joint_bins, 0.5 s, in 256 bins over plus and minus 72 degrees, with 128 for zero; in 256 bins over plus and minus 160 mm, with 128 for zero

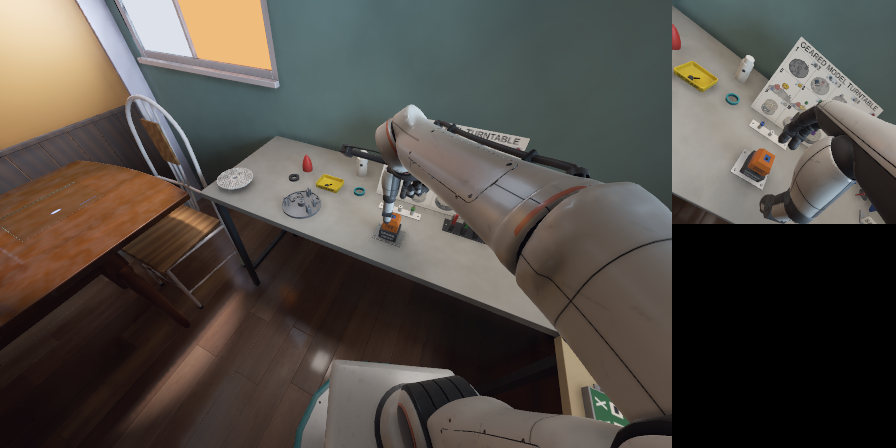R joints -13 -17 121 -44 55 34, 528 45 185, 0 -2 -100, 93 -37 1, 90, tips 21 11 176, 34 122 178, 9 122 178, -14 57 94, -30 55 85. Torso joints 369. Camera 20 163 635, 68 6 -73, 8 -100 0

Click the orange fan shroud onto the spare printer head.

done
